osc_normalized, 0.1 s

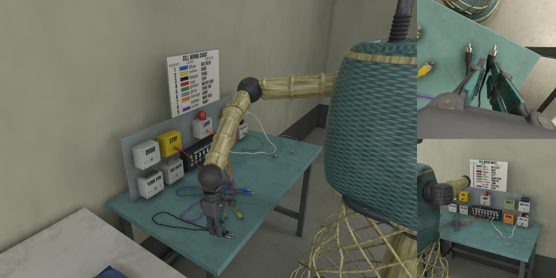R 456 341 53, -10 -1 -99, -14 99 0, 14. Base. Camera -26 971 775, 58 -71 -40, -79 -61 -3

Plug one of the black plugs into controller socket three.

[0.056, -0.073, 0.079, 0.006, -0.008, -0.178, 1.00, 0.000, 0.000, 0.000]
